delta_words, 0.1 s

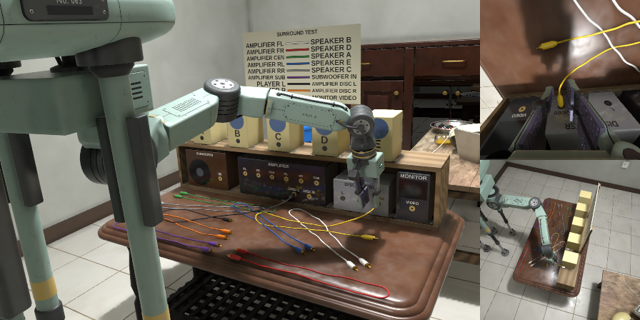R 330 476 1136, 16 97 19, -77 0 64, 23. Base. Camera 562, -2 28 96, 100 8 0

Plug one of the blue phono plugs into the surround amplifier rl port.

R left 24 up 4 near 18 cw 14 B500500500
